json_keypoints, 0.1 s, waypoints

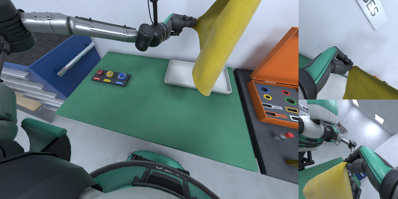R 456 -84 466, -23 37 -90, -50 75 44, 0, tips 15 47 123, 25 53 126, 5 38 120, -10 43 56, -22 42 51. L 630 -9 299, 34 -94 -10, -94 -34 0, 0, tips 15 -40 125, 23 -49 125, 5 -48 126, -10 -43 56, -22 -42 51. Base. Head 16 49. Camera 135 21 466, 52 18 -83, 27 -96 -4
{"right": {"points": [484.0, -128.4, 574.3, 461.0, -91.4, 462.1, 451.1, -76.5, 470.8], "thumb": [15.2, 47.0, 123.0], "index": [25.2, 52.8, 126.4], "middle": [5.0, 37.5, 119.9], "ring": [-10.1, 43.3, 55.8], "little": [-21.8, 41.6, 51.0]}, "left": {"points": [589.4, 103.4, 310.7, 620.5, -12.4, 298.8, 639.3, -5.6, 298.8], "thumb": [14.9, -39.7, 125.1], "index": [23.4, -48.7, 125.2], "middle": [4.6, -47.7, 126.1], "ring": [-10.3, -42.5, 56.1], "little": [-21.9, -41.9, 51.1]}, "base": [0.0, 0.0, 0.000], "head": [0.278, 0.848]}

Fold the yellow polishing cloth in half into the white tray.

{"right": {"points": [483.9, -128.5, 574.2, 461.2, -91.4, 461.9, 451.3, -76.3, 470.7], "thumb": [16.8, 58.0, 118.5], "index": [21.3, 40.8, 121.6], "middle": [5.0, 39.9, 121.7], "ring": [-10.2, 43.6, 55.6], "little": [-21.1, 40.8, 51.8]}, "left": {"points": [589.1, 103.7, 308.9, 620.3, -12.0, 297.9, 639.6, -5.0, 297.8], "thumb": [16.8, -59.1, 118.1], "index": [20.6, -39.4, 121.5], "middle": [4.7, -38.6, 121.2], "ring": [-10.4, -42.0, 56.2], "little": [-21.5, -41.9, 51.2]}, "base": [0.3, -0.7, 0.000], "head": [0.276, 0.848]}
